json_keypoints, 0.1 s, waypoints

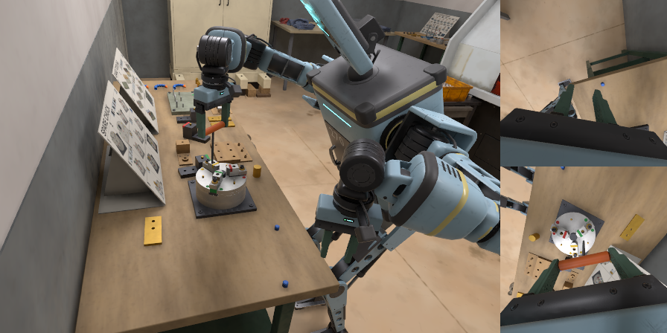R 547 -9 260, 1 0 -100, 78 63 0, 89. L 383 428 182, -1 0 -100, 87 -49 0, 36. Base. Camera 714 813 661, -28 -80 -53, -96 28 8
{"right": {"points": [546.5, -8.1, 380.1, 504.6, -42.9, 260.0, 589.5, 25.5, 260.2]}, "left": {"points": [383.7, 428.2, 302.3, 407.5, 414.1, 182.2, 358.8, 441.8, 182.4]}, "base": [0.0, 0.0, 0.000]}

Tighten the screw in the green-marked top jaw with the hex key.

{"right": {"points": [544.8, 16.0, 381.0, 545.1, -33.9, 261.1, 546.0, 65.1, 260.8]}, "left": {"points": [383.4, 427.3, 301.7, 407.2, 414.5, 181.4, 358.5, 442.2, 181.9]}, "base": [-0.2, 0.0, 0.000]}
